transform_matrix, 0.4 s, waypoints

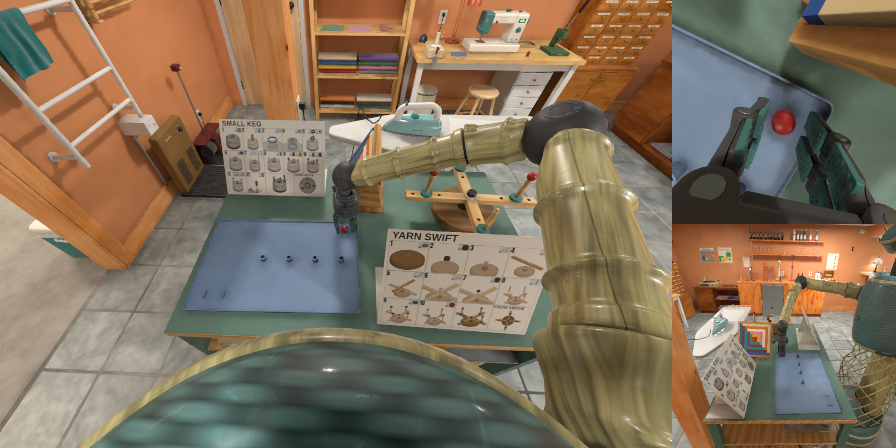R 724 5 842, 0 -1 -100, 19 -98 1, 41. Base. Head 3 50. Camera 127 4 1564, 64 4 -77, 6 -100 0
matrix: 0.982 0.189 0.001 0.724 0.189 -0.982 -0.008 0.005 0.000 0.008 -1.000 0.842; gripper: 0.041
base: 0.000 0.000 0.000
head: 0.057 0.875

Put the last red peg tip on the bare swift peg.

matrix: 0.982 0.189 0.004 0.725 0.189 -0.982 -0.007 0.006 0.002 0.008 -1.000 0.827
